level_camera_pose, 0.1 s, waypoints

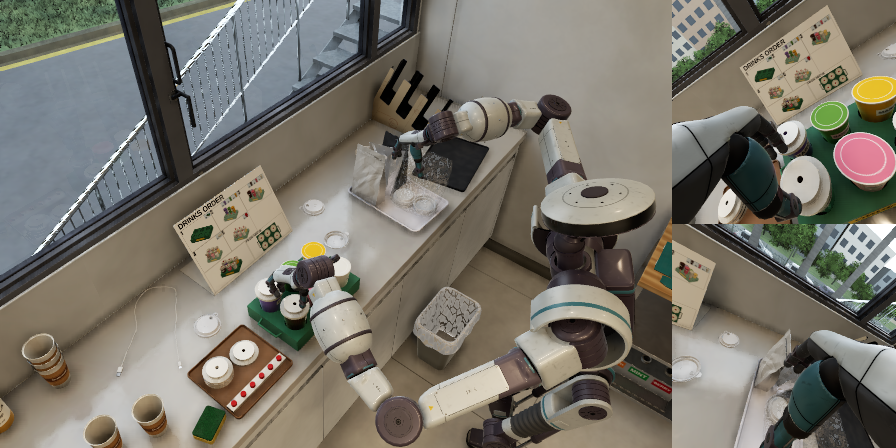R 278 1238 1542, 0 100 1, -57 0 82, 116, tips 21 -10 153, 30 126 155, 6 126 155. L -123 1380 1051, 0 100 0, 82 0 -57, 68, tips 20 -13 154, 30 -101 155, 6 -101 154. Base. Camera 1579, 1 71 71, 100 -1 0
R569809636500600501443500582116t500500500i500500500m500500500 L469845513500600500582500443068t500500500i500500500m500500500 B500500500

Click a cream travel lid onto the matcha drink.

R569810635501600501444500583115 L457843505501600500582499443076t500502500i500495500m500495500
